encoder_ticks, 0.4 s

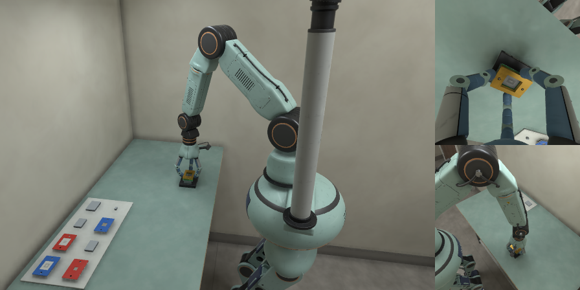R joints 19 42 117 9 17 -129, 391 -135 48, -1 2 -100, -21 98 2, 50, tips 0 -31 146, 29 16 147, -29 16 146. Torso joints 307. Base. Camera -17 833 739, 25 -85 -46, -95 -31 5
2260,2526,3378,2149,2244,576,50,0,-31,146,29,16,147,-29,16,146,307,0,0,2048

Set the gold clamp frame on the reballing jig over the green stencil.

2261,2513,3379,2145,2262,580,63,0,-39,146,34,20,146,-35,20,147,307,0,0,2048
